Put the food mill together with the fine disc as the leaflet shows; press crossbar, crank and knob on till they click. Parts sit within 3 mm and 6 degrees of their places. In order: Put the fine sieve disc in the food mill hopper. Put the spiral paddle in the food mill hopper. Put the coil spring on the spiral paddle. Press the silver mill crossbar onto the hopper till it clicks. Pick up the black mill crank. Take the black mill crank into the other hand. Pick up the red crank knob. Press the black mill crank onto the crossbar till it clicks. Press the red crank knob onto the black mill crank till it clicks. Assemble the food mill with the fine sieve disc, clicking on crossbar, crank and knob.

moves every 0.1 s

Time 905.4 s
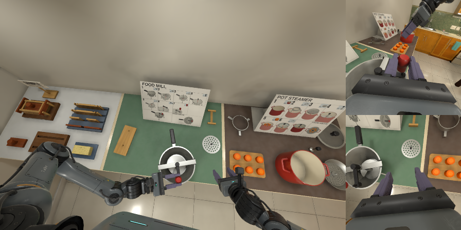C569 R560682247492586550599500516060e636593186 L511683237598515515516500401031e390630259

L504512495
L501514498
L500513499
L500509500
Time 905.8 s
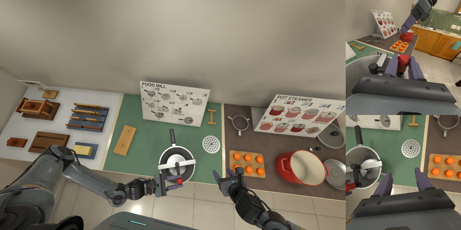C569 R560681247492586550599500516060e636593186 L512689236598515516516500401031e393633257

L500506500
L500503500
L500501500
hold
hold
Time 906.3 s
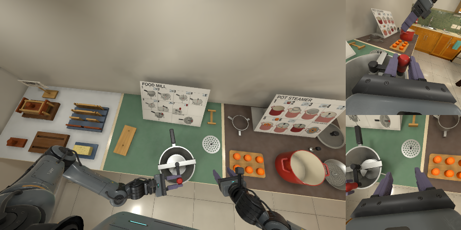C569 R560682247492586550599500516060e636593186 L512690236598515516516500401031e393634256

L500501500
L500506500
L500509500
L500508500
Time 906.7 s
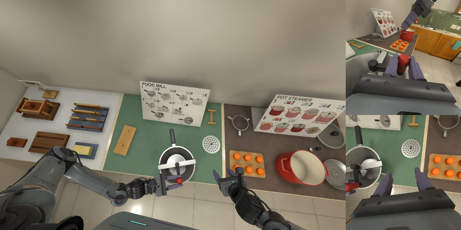C569 R560682247492586550599500516060e636593186 L512692236598514516516500401031e394634256

L499507500
L499507500
hold
L499508500
